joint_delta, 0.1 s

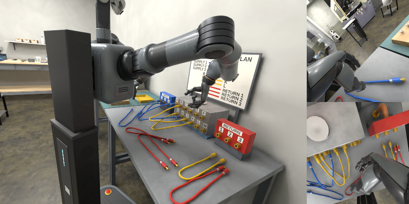R joints 78 120 -96 114 -53 72 -100, 382 -313 1057, -12 86 -50, 6 -50 -87, 47, tips 17 15 124, 26 79 125, 6 79 125, -13 41 66. L joints 107 50 -120 106 -57 87 19, 360 141 962, -3 1 -100, 79 -61 -4, 47, tips 17 -15 123, 26 -79 124, 6 -79 124, -13 -40 67. Torso joints 685. Base. Camera -394 -630 1279, 77 56 -30, 61 -79 8

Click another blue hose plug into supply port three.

R500500500500500500500501t500500500i500500500r500500499 L502489497486449515432501t500500500i500500500m500500500r500500500 B500500500
